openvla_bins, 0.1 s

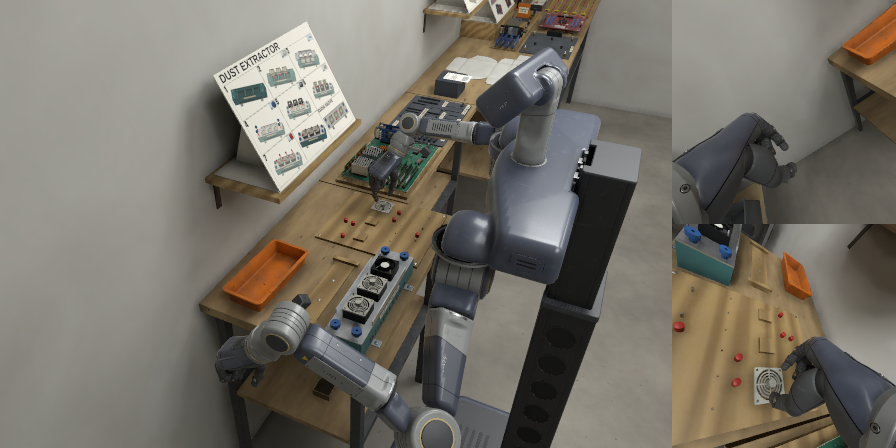R 151 -92 1822, 1 81 59, -83 34 -45, 23, tips 15 21 125, 15 74 126, 6 44 74, -10 40 66, -21 39 60. L -176 303 1124, 1 81 59, 89 26 -37, 11, tips 15 -29 125, 15 -65 126, 7 -44 74, -10 -40 66, -21 -39 60. Base. Camera 1064, -1 -80 -59

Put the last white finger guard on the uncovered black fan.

127 129 129 128 128 128 40 128 128 128 128 128 128 128 128 128 128 128 128 128 128 128 128 128 128 128 128 128 27 128 128 128 128 128 128 128 128 128 128 128 128 128 128 128 128 128 128
